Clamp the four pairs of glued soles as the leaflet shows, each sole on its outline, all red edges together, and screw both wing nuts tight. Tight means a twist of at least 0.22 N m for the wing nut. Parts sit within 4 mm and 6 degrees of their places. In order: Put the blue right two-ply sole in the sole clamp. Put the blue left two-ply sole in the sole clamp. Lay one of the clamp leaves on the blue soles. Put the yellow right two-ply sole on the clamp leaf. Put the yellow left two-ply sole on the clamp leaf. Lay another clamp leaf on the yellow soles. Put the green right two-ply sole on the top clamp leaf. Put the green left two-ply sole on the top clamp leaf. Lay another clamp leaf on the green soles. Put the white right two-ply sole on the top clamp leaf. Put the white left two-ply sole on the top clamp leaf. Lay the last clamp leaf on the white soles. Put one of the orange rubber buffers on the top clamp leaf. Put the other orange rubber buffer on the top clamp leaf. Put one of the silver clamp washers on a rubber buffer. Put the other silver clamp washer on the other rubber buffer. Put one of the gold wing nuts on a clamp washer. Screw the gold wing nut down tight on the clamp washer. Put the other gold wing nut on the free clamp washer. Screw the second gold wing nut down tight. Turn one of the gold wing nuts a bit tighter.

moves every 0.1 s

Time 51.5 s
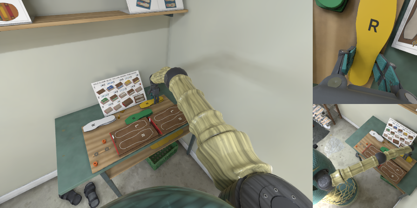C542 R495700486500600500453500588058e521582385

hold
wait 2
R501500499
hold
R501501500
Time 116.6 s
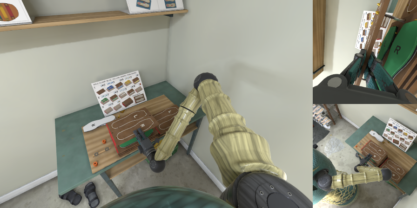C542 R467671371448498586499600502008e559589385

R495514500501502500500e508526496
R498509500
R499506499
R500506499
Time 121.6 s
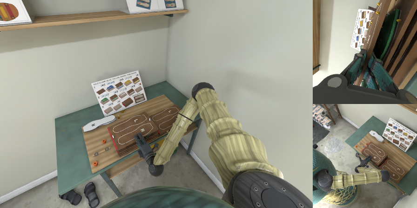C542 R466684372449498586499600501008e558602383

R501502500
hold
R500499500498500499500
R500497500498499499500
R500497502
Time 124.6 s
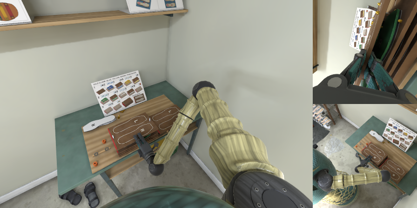C542 R466684372448502586501600499008e559600383

hold
R501500500
R502502500
R501503500
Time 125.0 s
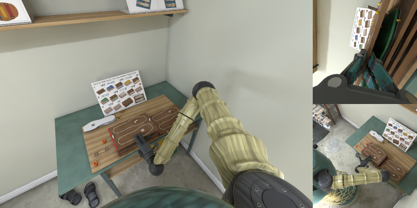C542 R466684372448501585501600499008e559601383

R500502500
hold
R500499500501500501500
hold
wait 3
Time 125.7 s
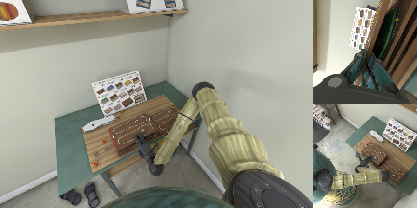C542 R466685372448501585501600499008e559601383

R500500500500500500500
R499500500498500499500
R499501500498500498500
R499501499497500498510
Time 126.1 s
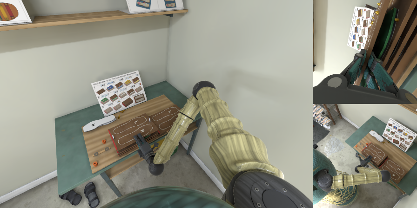C542 R466685372448506585504600496008e559600383

R500499499498500499507
R500496500
hold
hold
hold
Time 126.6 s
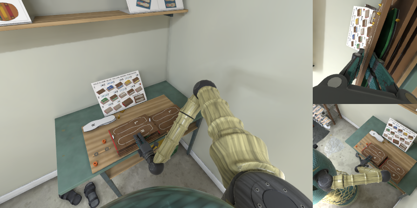C542 R466685372448507585504600494015e560599384

hold
hold
R502500496
R505499492
R507499487
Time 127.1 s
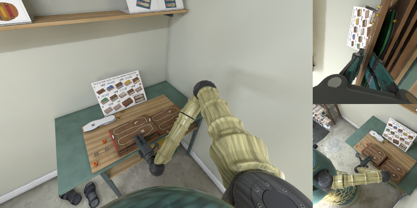C542 R468685370448507585504600494015e560599383

R509500485
R507504486
R506505489
R507503488e505508498
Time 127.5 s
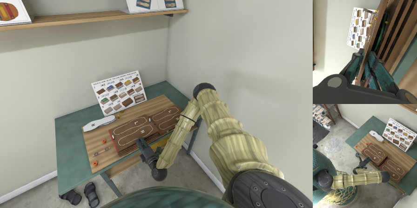C542 R471686364448507585504600494015e560603383

R509496486e518509496
R507478488e527501496
R503461494500500499500e525483500
R496455502501497495500e514464504
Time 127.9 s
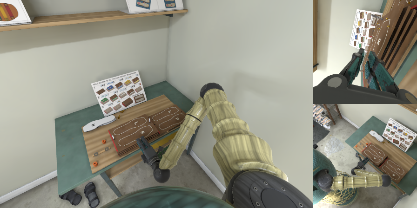C542 R472675360448508585506600494015e569602381

R488460507502495490540
R478472514503491481540
R472485520504487473540e487436507
R467496524505483469540e484435504
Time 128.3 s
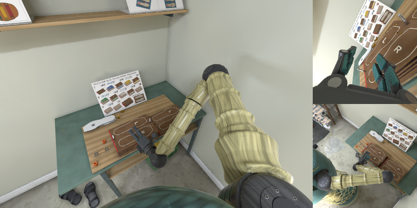C542 R463665367440522577537593502061e567578384

R463503525505480468540e474433501
R461506526506476468540
R460506527508473468520
R459506528509471468500
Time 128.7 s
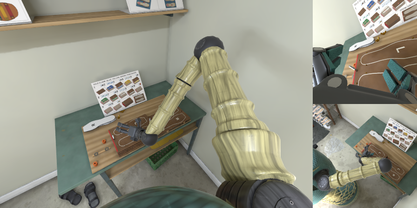C542 R446668380431546556569564533112e551548384

R458506529509469469500
R459506529509468470500
R459506529510468470500
R458507529510468470500
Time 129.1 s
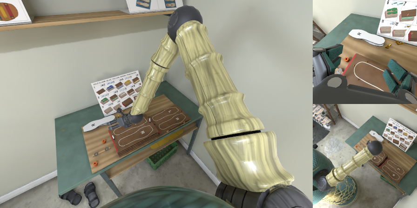C542 R428671393436570532563524574112e521524374

R458507529510468469500
R459506529510467469500
R460506529508467470500
R461507529506467471500e461524494
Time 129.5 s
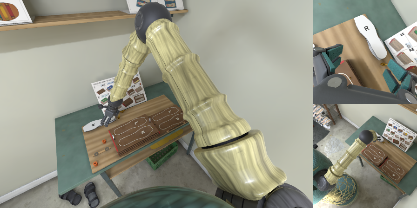C542 R410674407461591516521492597112e495521365

R462508529504466473500e463535498
R463506527501467476500e467544501
R466506523499469479500
R471505521498472482500
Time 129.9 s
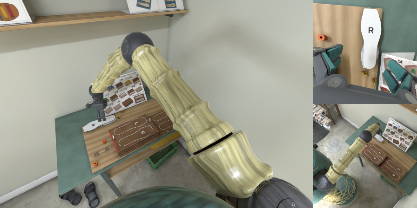C542 R395676419490599503469494595112e481540366

R478504517498479487500
R486503511498487492500
R494501505499494496500
R498500501
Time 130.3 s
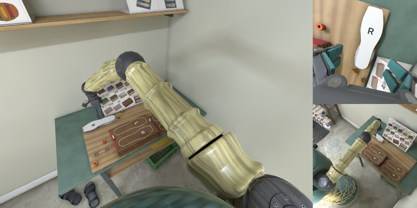C542 R390677423501600499452501588112e473556365

hold
hold
hold
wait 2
R501500500
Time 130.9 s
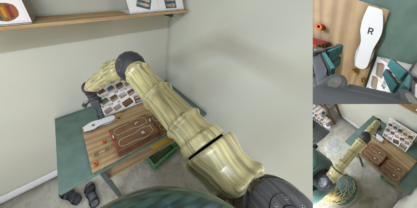C542 R390677423501600499453501588112e473556365

R502500501
R501500501
hold
R500500499500500500461
